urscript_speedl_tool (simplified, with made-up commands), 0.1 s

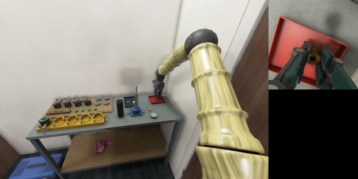R 227 575 854, 0 100 0, 96 0 28, 21. Head -25 31. Camera 619, 0 51 86, 100 0 0

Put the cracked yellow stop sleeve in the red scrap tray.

speedl(in_tool([-0.004, -0.006, 0.037, 0.00, 0.00, 0.00]), a=5)
rq_move(230)
set_head([0.00, 0.00])
